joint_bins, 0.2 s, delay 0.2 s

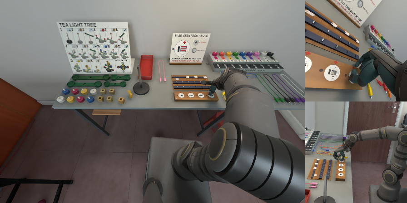R joints 35 -13 13 124 3 35 -3, 410 -126 27, -6 0 -100, 93 -37 -5, 3, tips 15 28 90, 15 51 92, 5 36 62. Torso joints 240. Base. Camera 10 165 478, 56 5 -83, 9 -100 0

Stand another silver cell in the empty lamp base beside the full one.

129 156 156 106 73 167 223 10 128 128 128 128 128 128 128 128 128 128 128 128 128
